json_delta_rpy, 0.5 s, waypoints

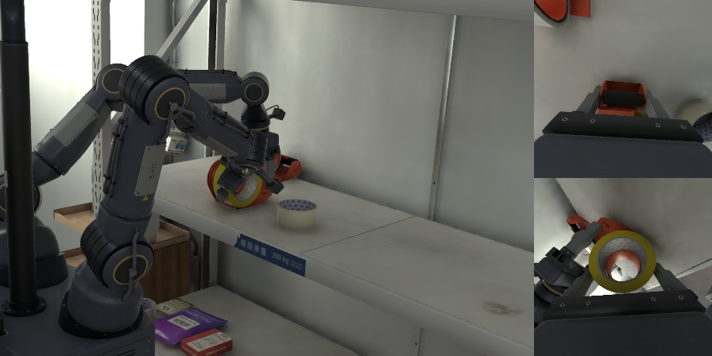R 441 -108 77, 50 71 -50, -70 0 -71, 108. L 541 -77 48, 10 0 -99, 1 -100 0, 73. Camera -678 -1325 543, 68 68 -27, 71 -70 5

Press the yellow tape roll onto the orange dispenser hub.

{"right": {"position": {"x": -0.5, "y": 23.8, "z": 0.4}, "rotation": {"roll": 0.1, "pitch": -0.1, "yaw": 0.0}, "grip": 0.63}, "left": {"position": {"x": -0.1, "y": -0.1, "z": 0.2}, "rotation": {"roll": -0.1, "pitch": 0.0, "yaw": 0.0}, "grip": 0.58}}
